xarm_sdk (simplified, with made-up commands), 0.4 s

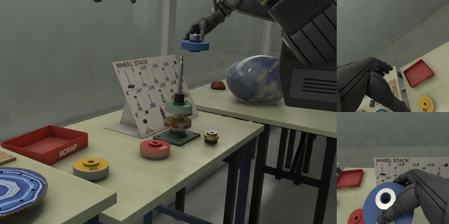R 450 -437 1099, 14 65 -74, 86 -46 -24, 70, tips 11 -1 106, 17 80 106, 3 83 105, -11 80 102, -23 80 90. L 567 -52 1225, 0 0 -100, -100 0 0, 81, tips 13 10 103, 18 -89 104, 3 -90 105, -11 -90 102, -24 -88 86. Base. Camera 112 876 1207, 29 -92 -27, -95 -31 5
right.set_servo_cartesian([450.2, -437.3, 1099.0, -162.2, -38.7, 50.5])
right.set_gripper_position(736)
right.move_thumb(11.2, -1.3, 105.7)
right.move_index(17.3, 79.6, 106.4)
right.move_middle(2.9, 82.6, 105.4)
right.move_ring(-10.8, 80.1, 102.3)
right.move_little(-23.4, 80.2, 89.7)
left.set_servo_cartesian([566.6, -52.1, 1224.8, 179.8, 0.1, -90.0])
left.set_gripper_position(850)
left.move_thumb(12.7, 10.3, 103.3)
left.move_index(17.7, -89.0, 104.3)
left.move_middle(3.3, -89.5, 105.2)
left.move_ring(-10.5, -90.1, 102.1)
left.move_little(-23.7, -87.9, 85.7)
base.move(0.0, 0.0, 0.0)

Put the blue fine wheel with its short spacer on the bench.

right.set_servo_cartesian([378.2, -497.5, 1033.5, -161.1, -39.0, 43.4])
right.set_gripper_position(578)
right.move_thumb(12.0, 26.3, 106.8)
right.move_index(16.6, 66.5, 107.5)
right.move_middle(3.9, 71.0, 105.2)
right.move_ring(-10.2, 73.0, 103.1)
right.move_little(-23.3, 80.4, 90.1)
left.set_servo_cartesian([565.9, -52.2, 1225.2, 179.8, 0.1, -90.0])
base.move(0.1, -0.1, 0.0)
